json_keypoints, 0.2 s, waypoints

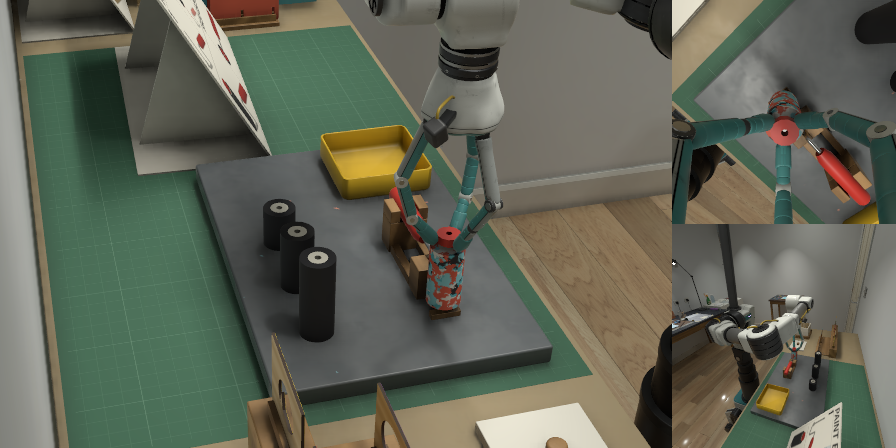R 403 2 132, 0 -1 -100, 31 -95 1, 21, tips 0 -16 199, 15 9 199, -15 8 199. Camera 825 937 831, -25 -79 -56, -96 28 2
{"arm": {"points": [402.5, 2.7, 251.7, 396.4, 21.5, 131.6, 409.4, -17.7, 131.9], "thumb": [0.0, -16.4, 198.6], "index": [15.1, 8.7, 199.1], "middle": [-15.2, 8.1, 198.8]}}

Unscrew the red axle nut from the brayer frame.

{"arm": {"points": [402.0, 2.1, 251.8, 391.4, 9.1, 131.7, 414.0, -5.5, 131.9], "thumb": [0.0, -6.1, 195.4], "index": [2.1, 0.3, 194.3], "middle": [-0.9, 1.9, 193.9]}}
